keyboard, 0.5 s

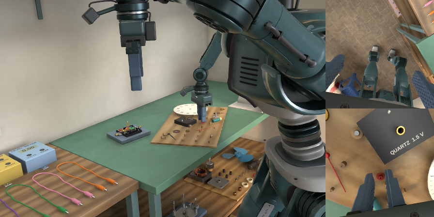R 150 540 1434, 0 100 0, -42 0 91, 18. L -63 161 695, 0 100 0, -3 0 100, 110. Base. Camera 571, -2 32 95, 100 5 0

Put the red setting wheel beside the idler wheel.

R> f8
